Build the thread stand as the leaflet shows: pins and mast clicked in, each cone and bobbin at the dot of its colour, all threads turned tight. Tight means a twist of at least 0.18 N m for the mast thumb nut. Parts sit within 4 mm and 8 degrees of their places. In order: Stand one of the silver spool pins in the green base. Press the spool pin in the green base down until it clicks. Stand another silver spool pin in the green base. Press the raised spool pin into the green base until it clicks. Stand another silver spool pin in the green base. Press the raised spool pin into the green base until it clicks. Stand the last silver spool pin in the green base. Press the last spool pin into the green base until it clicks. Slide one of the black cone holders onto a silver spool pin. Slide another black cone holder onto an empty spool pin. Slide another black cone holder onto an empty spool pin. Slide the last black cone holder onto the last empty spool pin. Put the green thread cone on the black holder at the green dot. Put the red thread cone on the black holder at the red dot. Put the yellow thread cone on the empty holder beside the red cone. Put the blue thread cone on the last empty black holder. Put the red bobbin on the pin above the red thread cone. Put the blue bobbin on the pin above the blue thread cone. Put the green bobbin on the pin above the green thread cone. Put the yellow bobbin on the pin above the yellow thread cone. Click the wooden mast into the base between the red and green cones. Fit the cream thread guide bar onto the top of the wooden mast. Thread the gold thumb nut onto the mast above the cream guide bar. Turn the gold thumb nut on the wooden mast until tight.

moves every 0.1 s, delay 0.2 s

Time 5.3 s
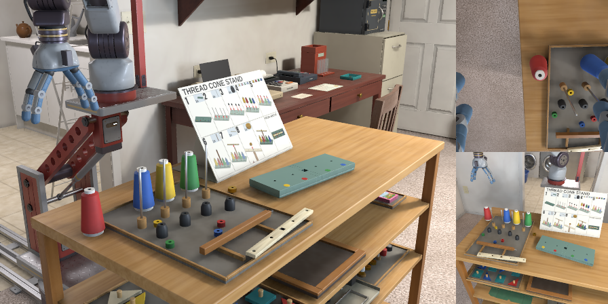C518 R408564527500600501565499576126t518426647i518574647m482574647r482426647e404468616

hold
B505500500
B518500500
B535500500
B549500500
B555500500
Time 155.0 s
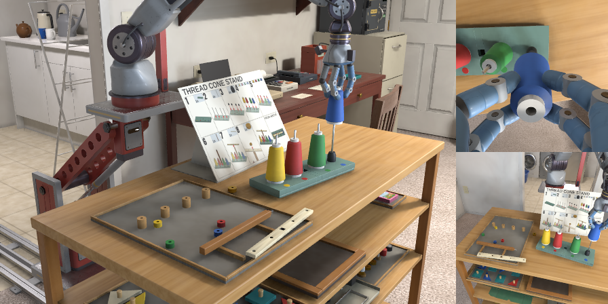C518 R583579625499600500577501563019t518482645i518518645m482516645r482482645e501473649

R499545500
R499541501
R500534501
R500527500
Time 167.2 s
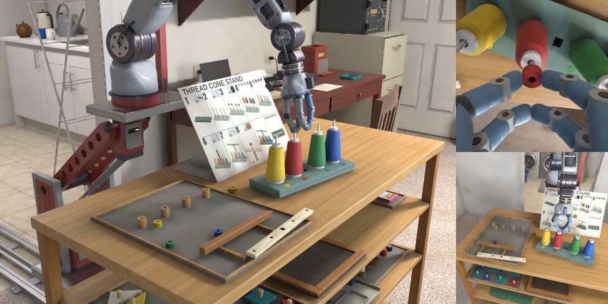C518 R552593594517598489551501586014t519485646i518516646m482505643r482493643e485464635

R499507500
R499510500
R499510500
R500508500
R500506500
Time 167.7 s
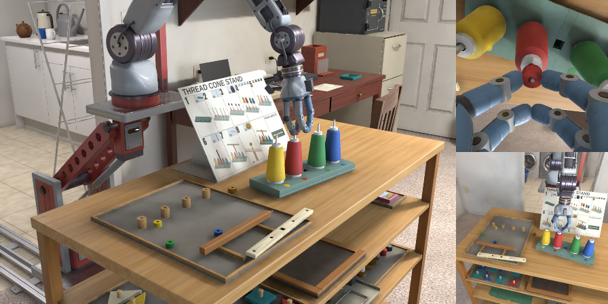C518 R552596594516598489551501586014t519485646i518516646m482505643r482493643e486465634

hold
hold
hold
Rt500508497i500489496m500496498r500505498
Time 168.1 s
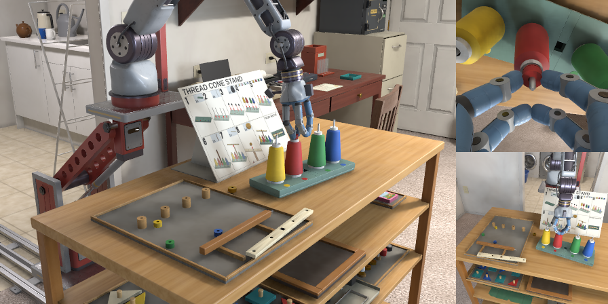C518 R552598594516598489551501586014t519485646i518516646m482505643r482493643e487466634

Rt500503499i500496499m500498499r500502499
Rt500499500i500501500m500501500r500499500
hold
Rt500499500m500501500r500499500
Ri500501500m500501500r500499500
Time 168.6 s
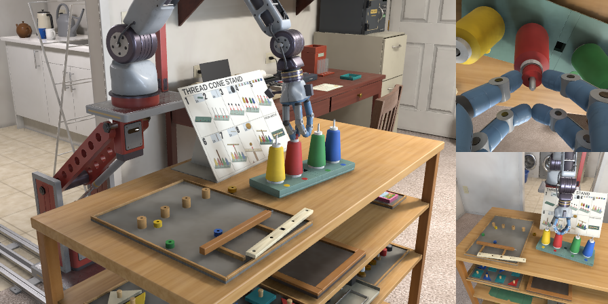C518 R552598594517598489551501586017t519484646i518517646m482506643r482492643e487466634

Rt500497500i500503500m500503500r500497500
Rt500494500i500506500m500509501r500491501
Rt500495500m500512502r500490502
Ri500503500m500511503r500491502
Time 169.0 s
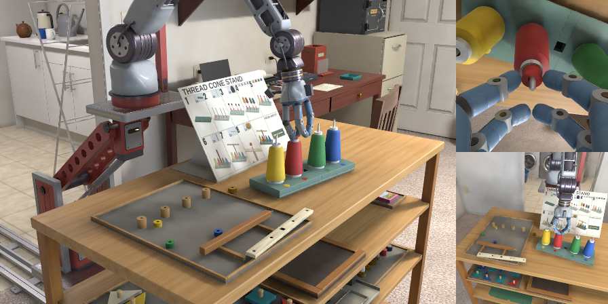C518 R552598594517598489551501586021t519482646i518519646m482508643r482490643e487466634

R500499500i500500501m500507502r500494502
R500493500m500504501
R500487500500501500500t500498500i500501500m500504501r500496501
R498481498500503500500i500502500m500504501
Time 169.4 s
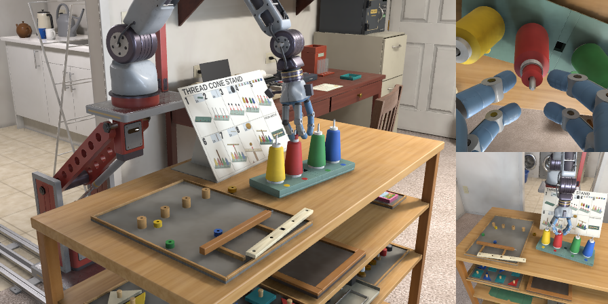C518 R552598594517598489551501586029t519478646i518523647m482520646r482479646e487466634

R495479493500507500500
R487482482501519501500r500498500
R479488471502531502500
R472495462502540502500
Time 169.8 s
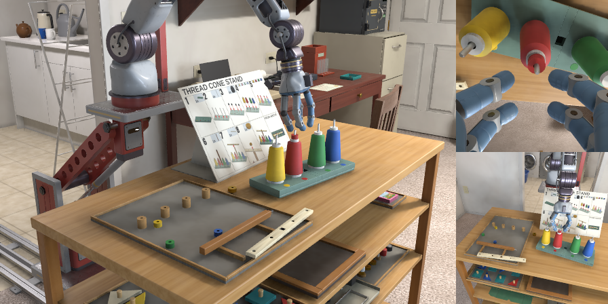C518 R551591592516598488557501582032t519476646i518524647m482524647r482477646e484463635

R468499458502545502500
R467502456503547502500
R467504456503548501500
R467506455503548500500
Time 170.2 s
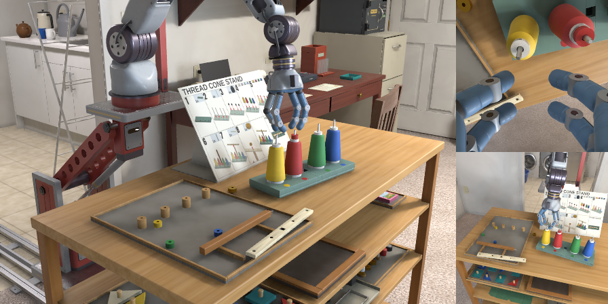C518 R539589577505599485592501538032t519476646i518524647m482524647r482475646e480462630

R467509456503547500500
R467511455503547500500
R467512456503547499500
R467513455502547498500
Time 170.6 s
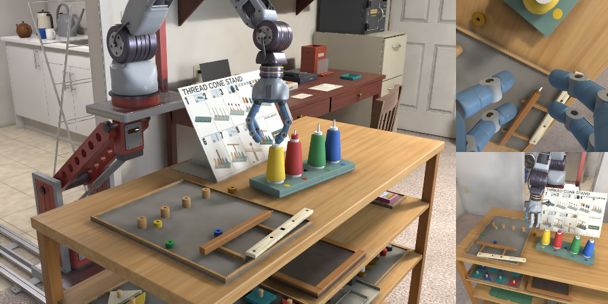C518 R525591560496599490596501474032t519476646i518524647m482524647r482475646e477467620

R466515456502547498500
R467518456502547498500
R467520456502546498500
R468522458501545497500
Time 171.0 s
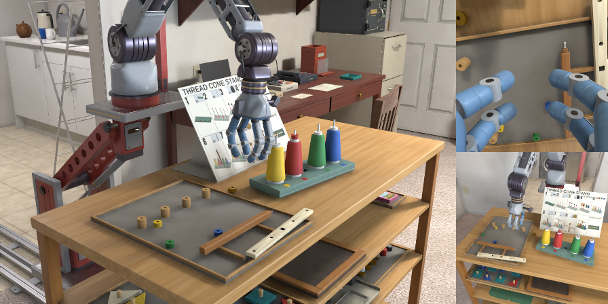C518 R511597543494600497560502420032t519476646i518524647m482524647r482475646e473474607

R468525459500544497500
R470529461499541497500
R473534465499537498500
R479535473499529498500
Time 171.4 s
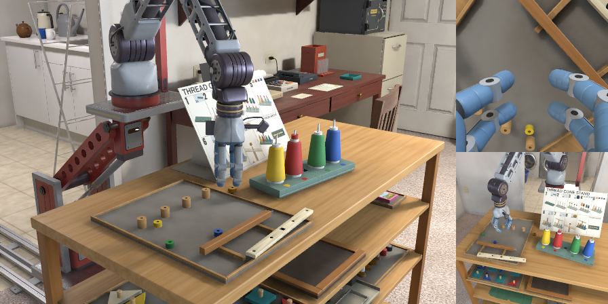C518 R498606526497600502502502400032t519476646i518524647m482524647r482475646e466485593

R485534482499520499500
R493526491499510499500
R497518497
R500508499
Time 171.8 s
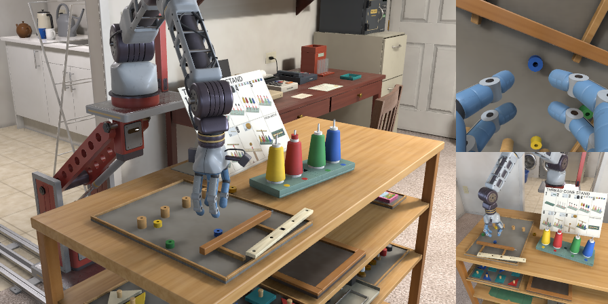C518 R490620516499600502465502406032t519476646i518524647m482524647r482475646e462497584

hold
hold
R500500500
hold
R500503500
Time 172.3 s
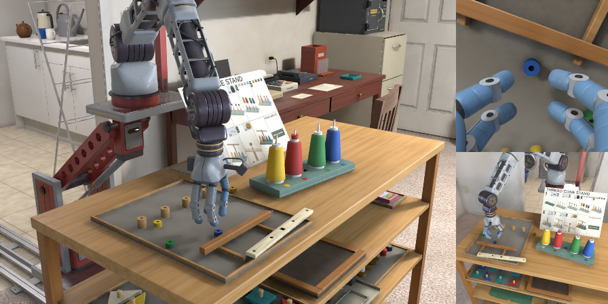C518 R490623516500600501465501406032t519476646i518524647m482524647r482475646e462500582

R500506500
R500512500
R500517500
R500519500
R500517500
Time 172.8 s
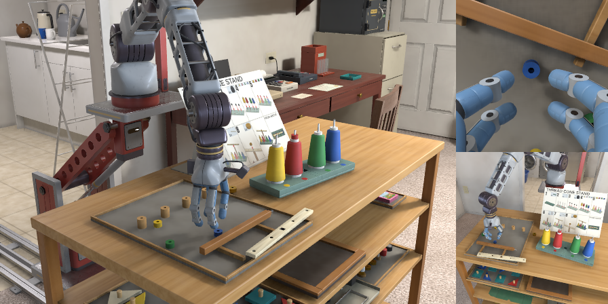C518 R490626516500600501465501406032t519476646i518524647m482524647r482475646e462501582

R500510500
hold
hold
R500500500t500501500i500498500m500498500r500501500
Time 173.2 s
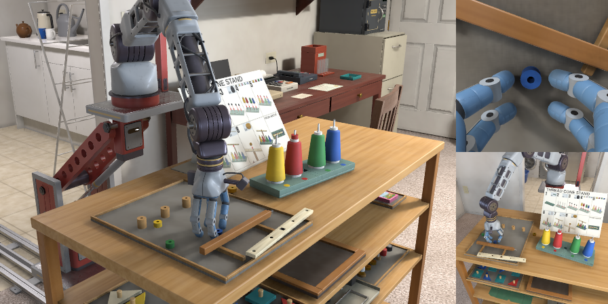C518 R490632516500600502465501406032t519476646i518524647m482524647r482475646e463506580

Rt500505500i500494500m500495500r500505500
Rt500508500i500491500m500491500r500508500
Rt500504500i500495500m500495500r500510500
Rt500505500i500494500m500495500r500505500
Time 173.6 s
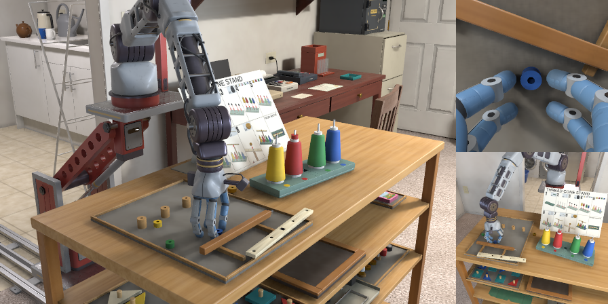C518 R490632516500600501465501406026t519479646i518521647m482521647r482478646e463506580

Rt500502500i500499500m500498500
Rt500505499i500493498m500493498r500505498
Rt500508497i500486495m500487495r500511496
Rt500511495i500482492m500485493r500514493
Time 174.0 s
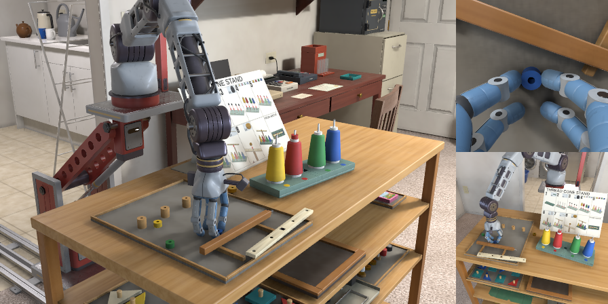C518 R490632516500600501465501406017t519483647i518517647m482516647r482485646e463506580

Ri500484493m500489495r500510495
Rt500512495i500483493m500492497r500508497
hold
hold
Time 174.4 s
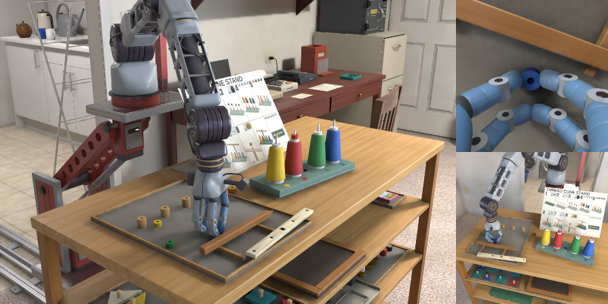C518 R490632516500600501465501406014t519484646i518514646m482506642r482493642e463506580

hold
R500494500
R500485501
R503471505
R508462510
R515457519
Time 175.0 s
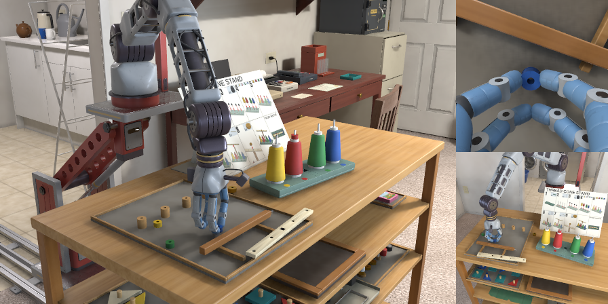C518 R490628516500600501465501406014t519485646i518514646m482505643r482493643e462504581

R521459528
R526462535
R528467538
R529471540
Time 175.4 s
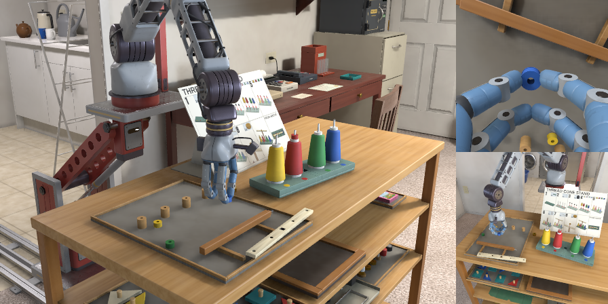C518 R497612525500600501465501406014t519485646i518514646m482505643r482494643e464491588

R530474541
R531477542
R532480543
R532481544
